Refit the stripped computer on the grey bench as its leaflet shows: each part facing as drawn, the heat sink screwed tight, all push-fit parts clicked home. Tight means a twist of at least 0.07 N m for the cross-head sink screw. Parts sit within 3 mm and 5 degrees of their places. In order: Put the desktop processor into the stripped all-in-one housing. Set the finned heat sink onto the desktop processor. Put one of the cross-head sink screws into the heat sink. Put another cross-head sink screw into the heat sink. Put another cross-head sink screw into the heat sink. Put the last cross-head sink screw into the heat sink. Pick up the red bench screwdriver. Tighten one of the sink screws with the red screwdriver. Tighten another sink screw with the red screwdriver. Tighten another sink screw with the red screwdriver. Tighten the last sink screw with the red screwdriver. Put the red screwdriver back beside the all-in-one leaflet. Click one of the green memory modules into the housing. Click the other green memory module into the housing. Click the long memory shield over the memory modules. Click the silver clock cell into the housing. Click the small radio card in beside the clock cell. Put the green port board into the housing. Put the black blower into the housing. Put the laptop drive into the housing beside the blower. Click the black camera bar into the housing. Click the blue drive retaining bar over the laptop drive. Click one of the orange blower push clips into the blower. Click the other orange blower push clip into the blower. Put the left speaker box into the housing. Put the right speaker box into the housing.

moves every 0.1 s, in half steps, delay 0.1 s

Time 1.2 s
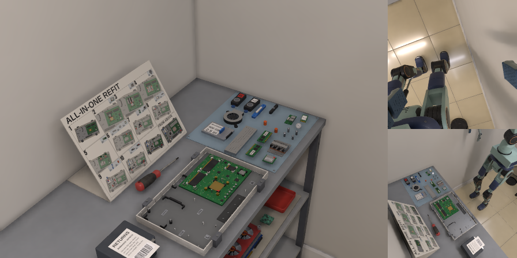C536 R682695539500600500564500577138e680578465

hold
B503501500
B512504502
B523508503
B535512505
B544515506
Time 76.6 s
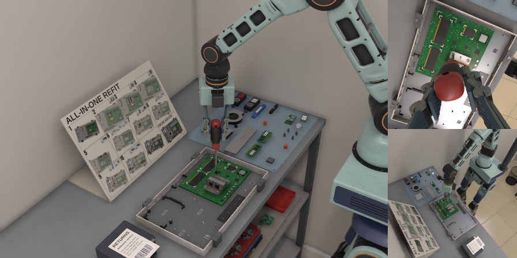C536 R506718538499600499597502524030e565592506

R500500500497386500500
R500500500499386498500
R502500499500388500500
R502500499500390500500
R500498500498390501500
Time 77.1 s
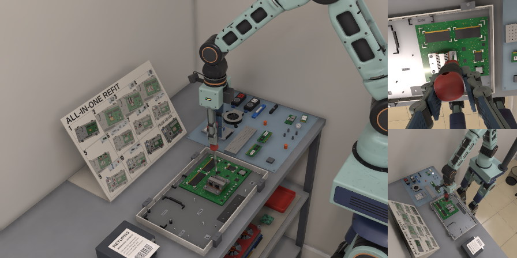C536 R506718538501600498525502597030e567592514

R498500501498388501500
R500500500500388500500
R500500500500388500500
R500500500500388500500
R500500500500386500500
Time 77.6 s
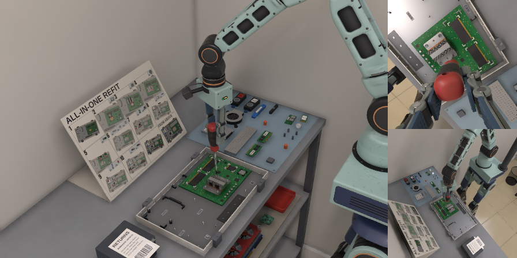C536 R505718538503600499427502569030e569593521

R502500499498386501500
R500500500498386501500e509502518
R500500500500388500500
R500500500500388500500
R500498500500388500500
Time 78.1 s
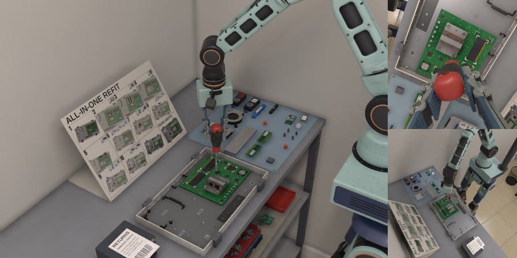C536 R506718538502600502405503469030e572594526

R500498500498386501500
R502500499498390501500
R500502500498396501500
R500510500500434500500
R500518500500484500500
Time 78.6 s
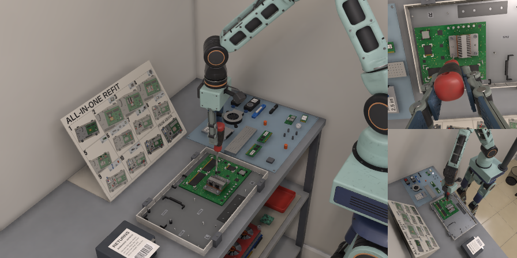C536 R506719539500600502468502405030e575596534

R499514498500542500500
R500506500500576500500
R500506500500558500500
R500506500500524500500
hold
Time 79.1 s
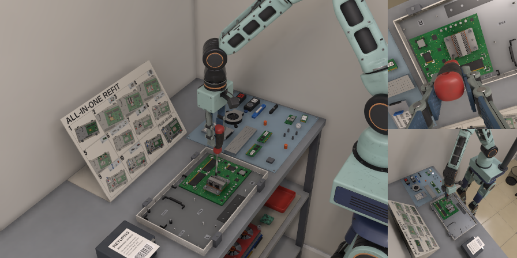C536 R505720538501600502435502424030e573595531

hold
R500506500500548500500
R500506500500596500500
R500506500502614499500
R500506500502614499500
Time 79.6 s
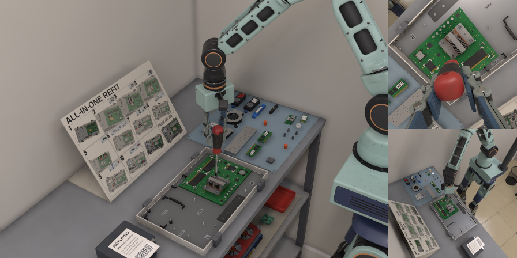C536 R505720538502600501404502470030e571595527

R500506500502616499500
R500506500502618499500
R500506500500618497500
R501506502499616498500
R501506502502616499500
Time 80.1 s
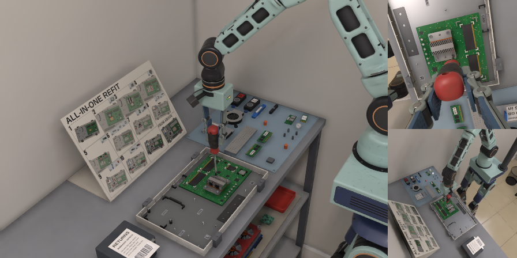C536 R505720539502600499429503570030e568594521

R502506499502616499500
R500506500500616497500
R501506502500616497500
R503506500500616497500
R503506500502616499500
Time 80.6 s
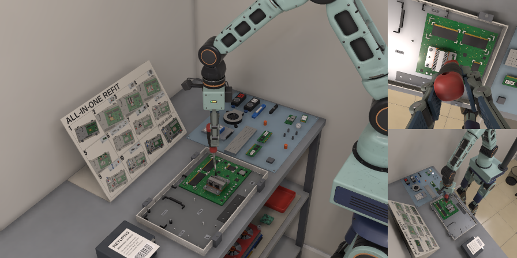C536 R505720539501600497528502596030e565593514

R502506499502616499500
R502506499499614498500
R502506499499614498500
R502506499500616500500e484504462
R502506499502616499500
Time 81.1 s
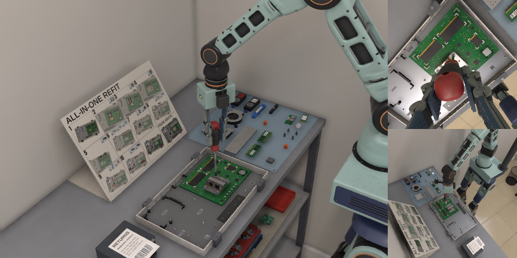C536 R506720539498600498598502521030e563593506

R500506497502616499500
R500506500500616500500
R500504500500616500500
R499504498500614500500
R499504498502614499500
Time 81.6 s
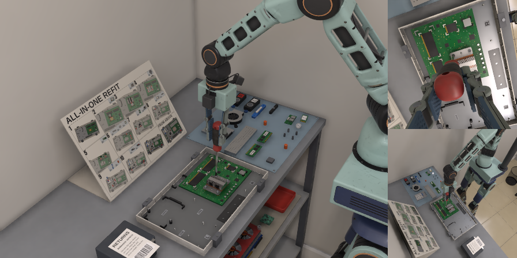C536 R506720539498600500565501424030e560595496

R499504498502616499500
R499504498503616500500
R499504498503616500500
R499502498503608500500
R498494501500570500500
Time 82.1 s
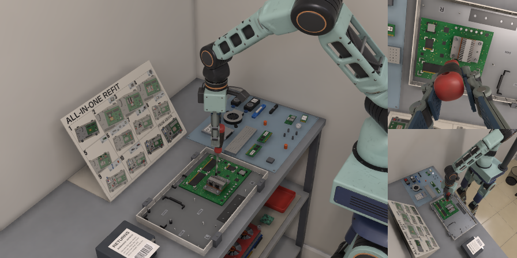C536 R506721538500600501467501406030e555599486

R498484501500520500500
R500486500500458500500
R500494500500410500500
R501498502500390500500
R501500502500388500500
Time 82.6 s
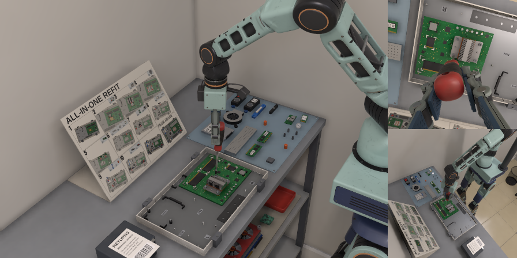C536 R506718538500600501511502401030e558596490

R500500500498388501500
R500498500498390501500
R500498503498390501500
R501500502500386500500
R500500500500388500500
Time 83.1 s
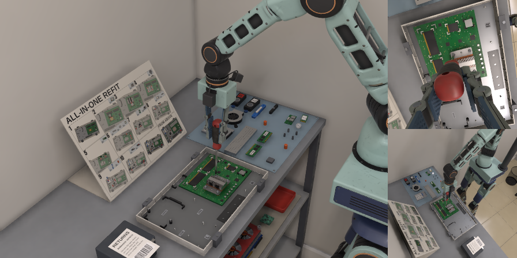C536 R506718539498600500592502462030e563593500

R499500498500388500500
R498500501499388498500
R498500501499388498500
R500500500498388501500
R500500500498388501500
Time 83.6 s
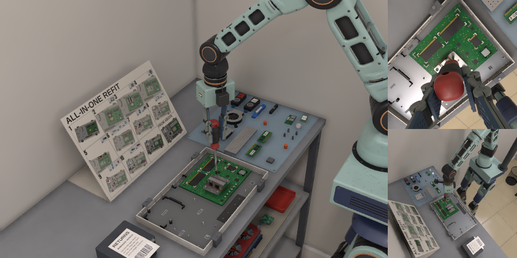C536 R505718539500600498578502563030e565592509

R500500500500386500500
R499500498500388500500e503502518
R499500498500390500500
R500500500500386500500
R500500500498388501500
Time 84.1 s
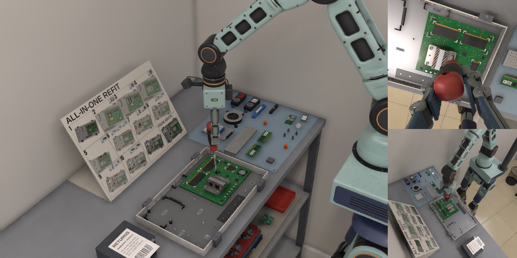C536 R505718539502600498483502598030e567593515

R502500499498386501500
R500500497500388500500
R500500497500388500500
R500498500500388500500
R502498499500388500500
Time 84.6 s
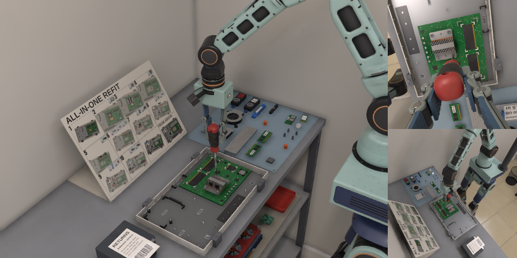C536 R505718538503600500405502532030e569593521

R502500499498386501500
R500500500498388501500
R500500500498388501500
R502500499500388500500
R502500499500388500500e511504522
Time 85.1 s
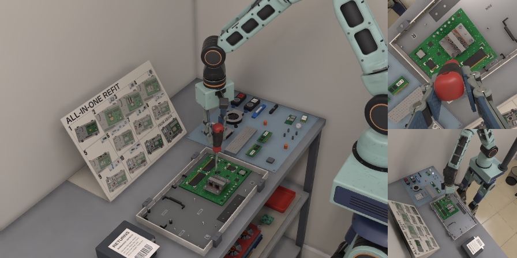C536 R505718538501600502427502432030e573594528

R501502502498396501500
R500510500498436501500
R500516500500484500500
R499512498500540500500
R499504498500578500500
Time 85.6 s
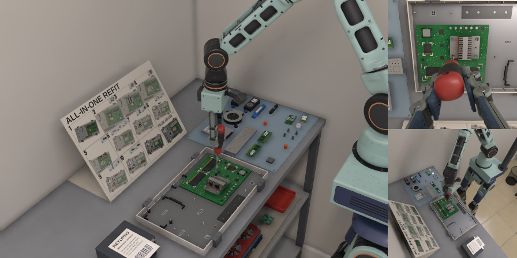C536 R506720538500600502456502410030e573595531

R500504500500558500500
R500504500500522500500
hold
hold
R500504500502550499500
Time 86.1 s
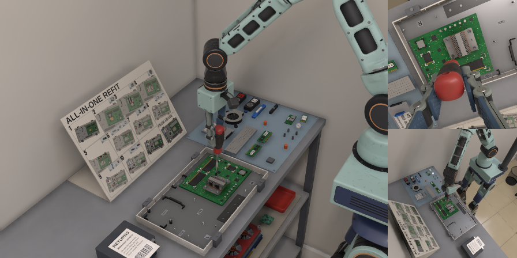C536 R506720538500600502435502424030e573595529

R500504500502598499500
R498504501500614497500
R498504501500614497500
R500504500502614499500
R502504499502616499500
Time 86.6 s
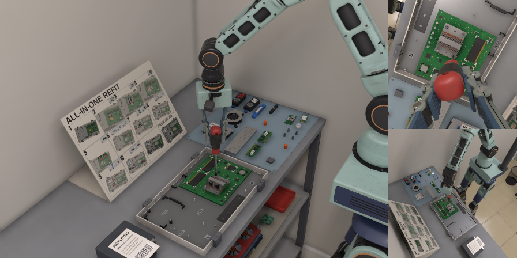C536 R505720538502600500401502513030e569594523

R501504502502616499500
R501504502500616497500
R501504502500616497500
R502504499500614497500
R502504499500616497500
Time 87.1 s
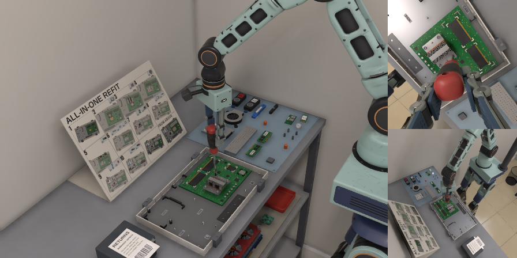C536 R505720539501600498465502593030e566594517

R502504499500616497500
R503504500500614497500
R503504500499614498500e486502468
R503504500499616498500
R502504499500616497500
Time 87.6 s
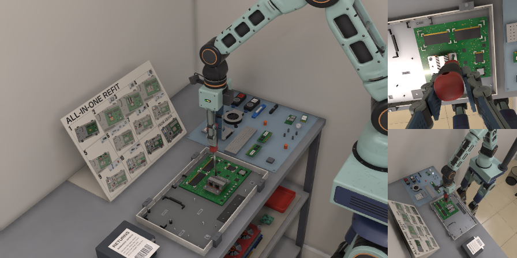C536 R505720539499600497566503576030e564593509

R500504497500614497500
R502504499502614499500
R502504499500616500500
R502504499500616500500
R500504497500616500500
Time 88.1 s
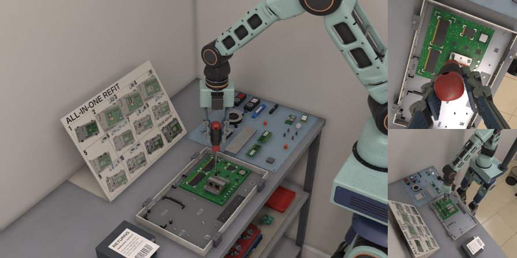C536 R506721539498600499598502478030e561594501

R500504497502614499500
R499504498500614500500
R499504498500616500500
R499502498500616500500
R499502498502614499500
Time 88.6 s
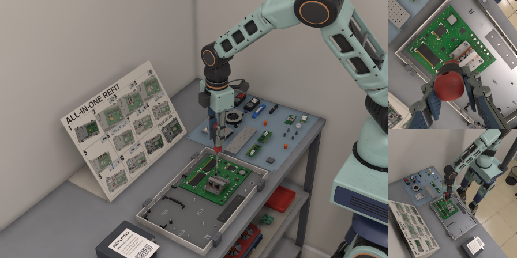C536 R506721538499600501527501404030e557597491

R499502498502614499500
R499500498503608500500
R499492498503568500500
R498484501502518499500
R500486503500456500500
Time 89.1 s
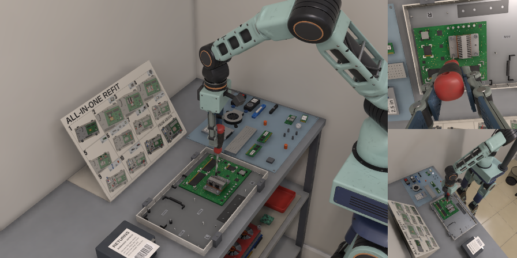C536 R506719538501600502459502409030e554600483

R501494502498410501500
R503498500498392501500
R500498500500390500500
R500500500500388500500e514488532
R500500503500388500500
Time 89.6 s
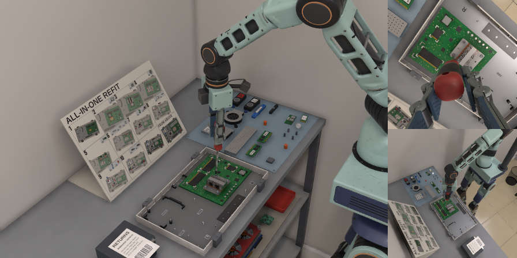C536 R506718538498600501551502414030e559595492

R501500502497388500500
R500498500497390500500
R498500501498388501500
R498500501500388500500
R498500501500388500500
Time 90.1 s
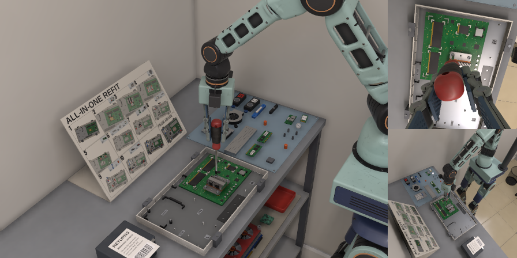C536 R506719539499600498600501504030e563593502

R498498501498388501500
R500500500498386501500
R500500500500388500500
R499500498500388500500
R499500498500388500500
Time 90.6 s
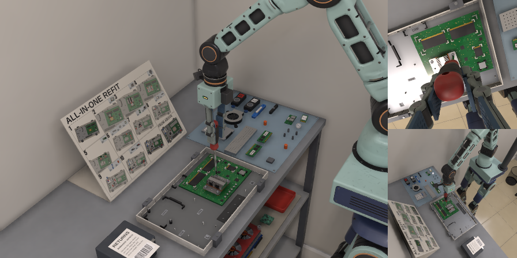C536 R505718539501600497545502589030e565593510

R499500498500386500500
R499500498498388501500
R500500500498388501500e505502516
R502500499500388500500
R500500497500388500500
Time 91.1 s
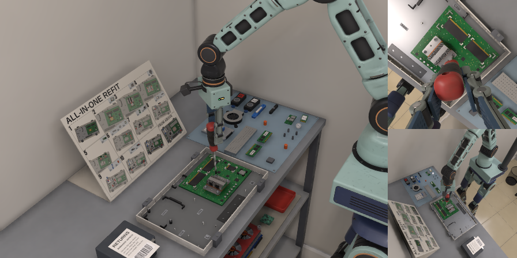C536 R505718539502600499443502582030e567593516

R500500497500388500500
R502500499500390500500
R502500499500388500500
R502498499498386501500
R500498500498388501500
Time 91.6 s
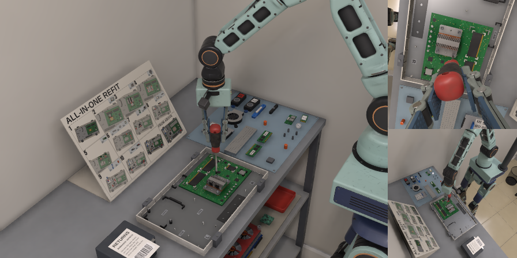C536 R505718538502600501401502489030e570593522

R500500500498388501500
R502500499500388500500
R503500500500386500500
R503502500498396501500
R500510500498434501500
